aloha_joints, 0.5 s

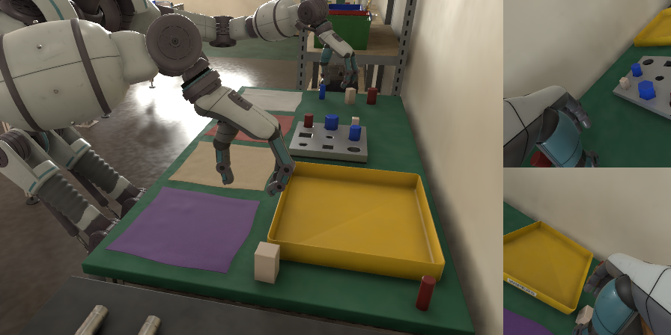R joints 92 79 -52 114 -113 70 -142, 700 -448 964, 0 1 -100, 100 -4 -1, 62, tips 21 17 153, 30 99 155, 6 99 154. L joints 92 59 -48 97 71 -69 9, 815 357 925, 0 -1 -100, -93 37 -1, 45, tips 21 -25 153, 30 -91 155, 5 -91 155. Torso joints 350. Base. Camera 840 -1034 1303, -20 86 -47, 97 23 0
[1.599, 1.033, -0.843, 1.699, 1.233, -1.198, 0.166, 0.38, 0.021, -0.025, 0.153, 0.030, -0.091, 0.155, 0.005, -0.091, 0.155, 1.612, 1.378, -0.903, 1.995, -1.975, 1.219, -2.484, 0.52, 0.021, 0.017, 0.153, 0.030, 0.099, 0.155, 0.006, 0.099, 0.154, 0.350, 0.000, 0.000, 0.000]

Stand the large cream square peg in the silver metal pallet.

[1.532, 1.186, -0.797, 1.658, 1.378, -1.133, 0.008, 0.38, 0.022, -0.025, 0.153, 0.030, -0.091, 0.155, 0.005, -0.091, 0.155, 1.587, 1.347, -0.911, 1.855, -1.977, 1.155, -2.575, 0.52, 0.021, 0.017, 0.153, 0.030, 0.099, 0.154, 0.006, 0.099, 0.155, 0.350, 0.000, 0.000, 0.000]
